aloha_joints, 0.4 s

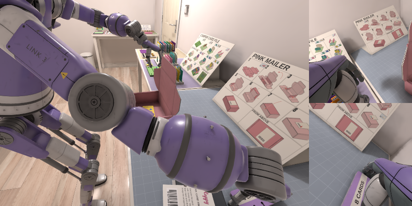R joints 69 37 -12 27 59 -48 -42, 599 -505 790, 0 0 -100, 100 3 0, 96, tips 15 -20 119, 21 113 120, 4 113 122, -13 115 117. L joints 81 64 -73 117 51 -45 53, 501 163 935, 3 -26 -96, -97 23 -9, 32, tips 15 -23 125, 21 -70 125, 4 -70 125, -13 -71 122. Torso joints 455. Base. Camera 283 -606 1214, 23 79 -56, 97 -26 3
[1.421, 1.115, -1.280, 2.045, 0.885, -0.789, 0.918, 0.34, 0.015, -0.023, 0.125, 0.021, -0.070, 0.125, 0.004, -0.070, 0.125, -0.013, -0.071, 0.122, 1.211, 0.654, -0.212, 0.479, 1.033, -0.831, -0.728, 1.00, 0.015, -0.020, 0.119, 0.021, 0.113, 0.120, 0.004, 0.113, 0.122, -0.013, 0.115, 0.117, 0.455, 0.000, 0.000, 0.000]

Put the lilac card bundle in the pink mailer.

[1.421, 1.114, -1.280, 2.045, 0.885, -0.790, 0.918, 0.33, 0.015, -0.023, 0.125, 0.021, -0.070, 0.125, 0.004, -0.070, 0.126, -0.013, -0.071, 0.122, 1.214, 0.653, -0.212, 0.475, 1.034, -0.831, -0.730, 0.88, 0.015, -0.003, 0.124, 0.021, 0.097, 0.125, 0.004, 0.097, 0.125, -0.013, 0.100, 0.121, 0.455, 0.000, 0.000, 0.000]
